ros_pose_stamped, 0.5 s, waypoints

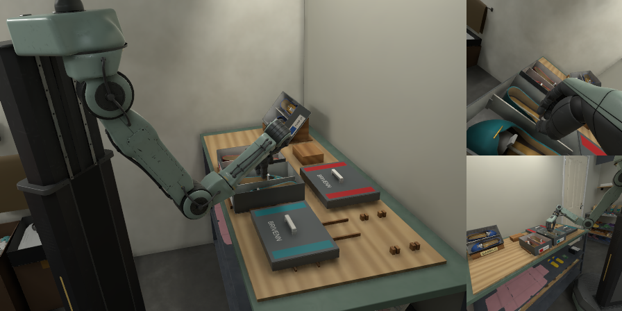R 274 513 116, -6 11 -99, -58 80 13, 11, tips 19 41 149, 31 71 150, 9 71 150, -13 48 80. Base. Camera 732 -659 767, -40 82 -41, 91 41 -7
pose: {position: {x: 0.2740, y: 0.5134, z: 0.1159}, orientation: {x: 0.308, y: -0.949, z: -0.063, w: 0.013}}
gripper: {position: 0.0114}
thumb: {thumb_x: 0.0193, thumb_y: 0.0409, thumb_z: 0.1489}
index: {index_x: 0.0309, index_y: 0.0715, index_z: 0.1501}
middle: {middle_x: 0.0086, middle_y: 0.0712, middle_z: 0.1499}
ring: {ring_x: -0.0134, ring_y: 0.0481, ring_z: 0.0797}
base: {forward: 0.0000, left: 0.0000, turn_left: 0.000}

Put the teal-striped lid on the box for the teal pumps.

pose: {position: {x: 0.3361, y: 0.4342, z: 0.1413}, orientation: {x: 0.035, y: -0.998, z: -0.055, w: -0.002}}
gripper: {position: 0.0257}
thumb: {thumb_x: 0.0193, thumb_y: 0.0337, thumb_z: 0.1489}
index: {index_x: 0.0309, index_y: 0.0787, index_z: 0.1501}
middle: {middle_x: 0.0086, middle_y: 0.0785, middle_z: 0.1499}
ring: {ring_x: -0.0134, ring_y: 0.0481, ring_z: 0.0799}
